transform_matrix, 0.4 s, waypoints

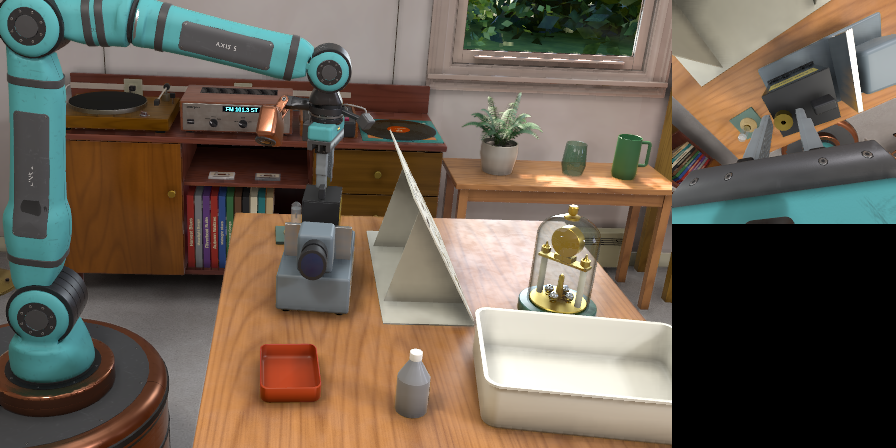R 609 191 200, 0 0 -100, 9 -100 0, 34. Camera 1094 -1246 725, -28 88 -38, 95 32 5
matrix: 0.996 0.087 0.000 0.609 0.087 -0.996 -0.001 0.191 0.000 0.001 -1.000 0.200; gripper: 0.034

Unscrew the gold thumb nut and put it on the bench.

matrix: 0.707 -0.707 0.000 0.608 -0.707 -0.707 -0.002 0.191 0.002 0.002 -1.000 0.199
